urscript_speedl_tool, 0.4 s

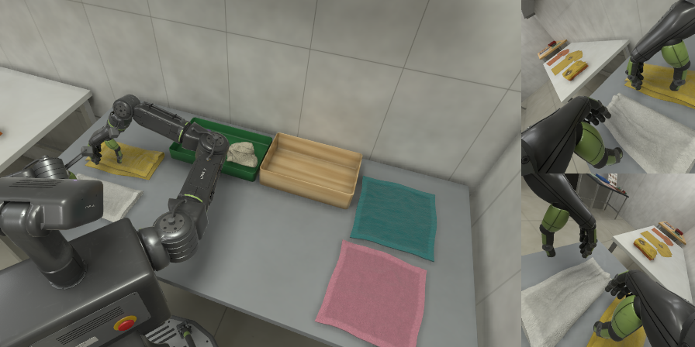R -491 857 820, 0 99 -13, -100 0 -3, 58, tips 15 10 124, 21 83 126, 4 83 125, -13 83 122, -27 85 109. L -549 853 690, 12 99 12, 73 -1 -68, 57, tips 15 -11 124, 21 -82 125, 4 -83 125, -13 -84 122, -28 -86 109. Base. Camera 972, 2 74 67, 100 -3 0

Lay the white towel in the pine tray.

speedl(in_tool([0.043, 0.038, 0.098, 0.02, 0.11, -0.16]), a=5) # right
rq_move(102) # right
set_thumb([0.000, 0.000, 0.000]) # right
set_index([0.000, 0.000, 0.000]) # right
set_middle([0.000, 0.000, 0.000]) # right
set_ring([0.000, 0.000, 0.000]) # right
set_little([0.000, 0.000, 0.000]) # right
speedl(in_tool([0.029, -0.011, 0.113, 0.00, 0.00, 0.01]), a=5) # left
rq_move(104) # left
set_thumb([0.000, 0.000, 0.000]) # left
set_index([0.000, 0.000, 0.000]) # left
set_middle([0.000, 0.000, 0.000]) # left
set_ring([0.000, 0.000, 0.000]) # left
set_little([0.000, 0.000, 0.000]) # left
set_base([0.000, 0.000, 0.000])
